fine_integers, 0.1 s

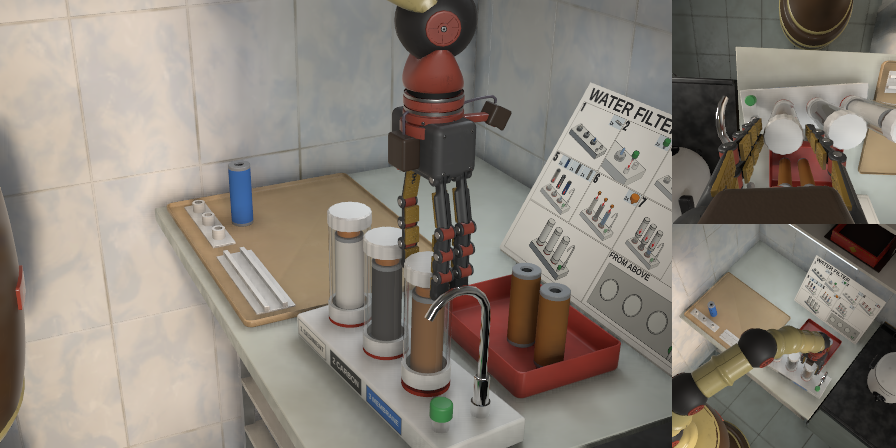R 654 -104 995, 1 0 -100, -24 97 0, 66. Base. Camera 329 -956 1471, 22 88 -42, 97 -25 -1
65367,-10396,99508,-3792,31139,-62,6623,0,0,0

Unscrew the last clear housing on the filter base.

65365,-10421,99550,-5864,30829,-53,2623,5,5,0
